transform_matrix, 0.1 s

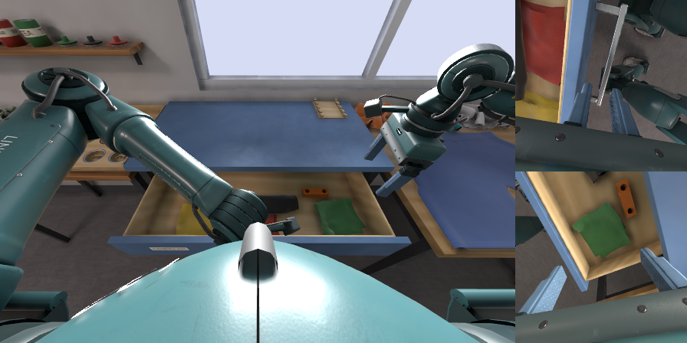R 366 -272 915, 1 9 -100, 98 -17 -1, 100. L 221 24 787, 4 0 -100, -100 1 -4, 25. Base. Head 0 49. Camera 107 0 1211, 66 0 -75, 0 -100 0
right matrix: 0.173 0.985 0.008 0.366 0.981 -0.173 0.092 -0.272 0.092 -0.008 -0.996 0.915; gripper: 0.100
left matrix: -0.006 -0.999 0.041 0.221 -1.000 0.006 -0.002 0.024 0.002 -0.041 -0.999 0.787; gripper: 0.025
base: 0.000 0.000 0.000
head: 0.002 0.851

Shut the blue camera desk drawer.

right matrix: 0.173 0.985 0.008 0.366 0.981 -0.173 0.092 -0.272 0.092 -0.008 -0.996 0.914
left matrix: -0.006 -0.998 0.054 0.215 -1.000 0.006 0.003 0.015 -0.003 -0.054 -0.999 0.770
